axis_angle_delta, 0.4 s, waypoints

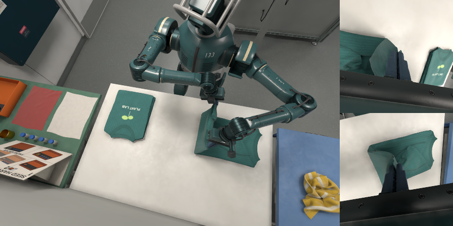R 263 177 1072, -7 34 -94, -20 92 35, 3. L 488 229 1078, 32 -27 -91, 19 -92 34, 2. Base. Camera 672 154 1886, -30 -20 -93, -43 90 -6

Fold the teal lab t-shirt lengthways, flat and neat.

right position: 0.7 -2.5 0.0; rotation: 0.59 0.81 0.04 0.1; gripper: 0.0
left position: 0.6 -2.5 0.0; rotation: -0.49 -0.84 0.24 0.1; gripper: 0.1
base: -0.5 2.3 0.0
